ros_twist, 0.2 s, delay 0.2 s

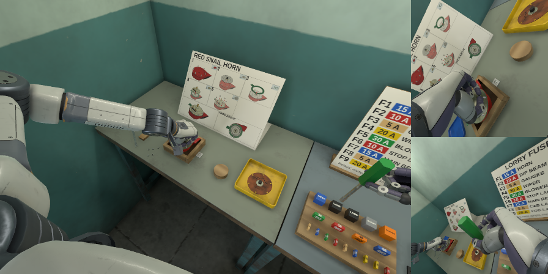R 474 -220 261, 8 95 -31, 100 -8 0, 11, tips 15 29 124, 15 65 125, 7 45 63, -10 43 56, -22 42 51. L 535 299 62, 11 18 -98, -86 52 0, 0, tips 17 -36 107, 19 -54 108, 7 -43 68, -10 -41 60, -21 -40 55. Base. Head 24 48. Camera 122 32 645, 61 27 -74, 41 -91 0

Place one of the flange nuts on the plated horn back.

right_twist: {linear: {x: 0.000, y: 0.000, z: 0.000}, angular: {x: 0.00, y: 0.00, z: 0.00}}
right_gripper: {position: 0.000}
right_thumb: {thumb_x: 0.000, thumb_y: 0.000, thumb_z: 0.000}
right_index: {index_x: 0.000, index_y: 0.000, index_z: 0.000}
right_middle: {middle_x: 0.000, middle_y: 0.000, middle_z: 0.000}
right_ring: {ring_x: 0.000, ring_y: 0.000, ring_z: 0.000}
right_little: {little_x: 0.000, little_y: 0.000, little_z: 0.000}
left_twist: {linear: {x: 0.001, y: -0.004, z: -0.014}, angular: {x: 0.00, y: 0.00, z: 0.00}}
left_gripper: {position: 0.000}
left_thumb: {thumb_x: 0.000, thumb_y: 0.000, thumb_z: 0.000}
left_index: {index_x: 0.000, index_y: 0.000, index_z: 0.000}
left_middle: {middle_x: 0.000, middle_y: 0.000, middle_z: 0.000}
left_ring: {ring_x: 0.000, ring_y: 0.000, ring_z: 0.000}
left_little: {little_x: 0.000, little_y: 0.000, little_z: 0.000}
cmd_vel: {linear: {x: 0.000, y: 0.000}, angular: {z: 0.00}}
head: {pan: 0.00, tilt: 0.00}
